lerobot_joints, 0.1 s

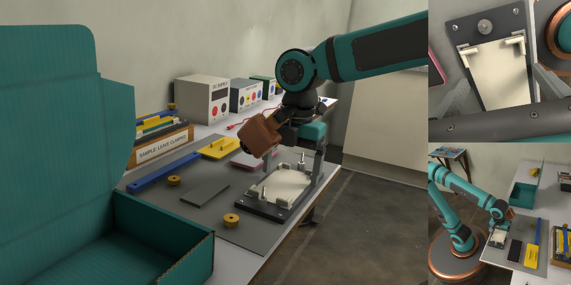R joints 27 -23 133 0 70 -96, 368 -157 834, 0 0 -100, -93 36 0, 99. Camera 386 539 1160, 20 -91 -36, -97 -23 3
{"j1.pos": 26.9, "j2.pos": -22.5, "j3.pos": 132.9, "j4.pos": -0.1, "j5.pos": 69.6, "j6.pos": -96.1, "grip.pos": 90}

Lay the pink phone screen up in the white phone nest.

{"j1.pos": 27.8, "j2.pos": -22.1, "j3.pos": 128.8, "j4.pos": -0.2, "j5.pos": 73.4, "j6.pos": -96.9, "grip.pos": 90}
